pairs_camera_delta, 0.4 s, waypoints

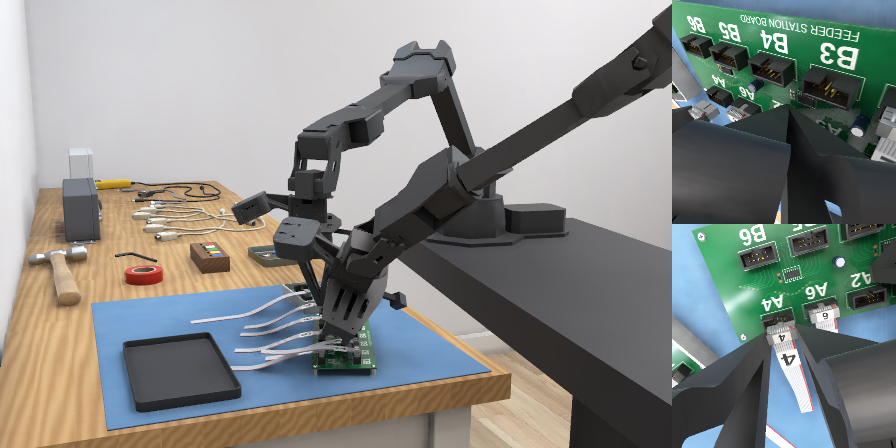R -24 97 990, -1 99 17, 1 17 -99, 16. L -4 133 929, -32 64 70, -31 63 -71, 0. Camera 331, 0 -98 -19

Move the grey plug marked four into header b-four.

R: position x=+1 y=-17 z=-2 rotation rx=+0.3 ry=+0.0 rz=-0.1 grip=-10 | L: rotation rx=+0.0 ry=+0.0 rz=+0.0
